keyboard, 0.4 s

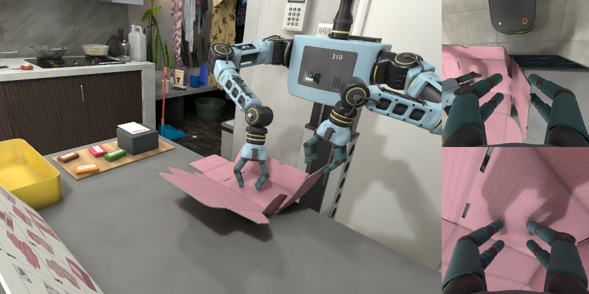R 134 491 834, -4 97 -25, 99 1 -12, 35, tips 19 -27 131, 19 25 130, -19 27 131, -19 -27 131. L 317 366 766, -14 98 12, 71 19 -68, 40, tips 18 28 131, 19 -28 131, -19 -28 131, -19 30 131. Base. Camera 1334, 3 40 91, 100 -8 0

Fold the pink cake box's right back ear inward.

R> a14 r5 w9 e7 z2 L> a37 r22 s3 k5 e1 l1 ring 0 -1 0
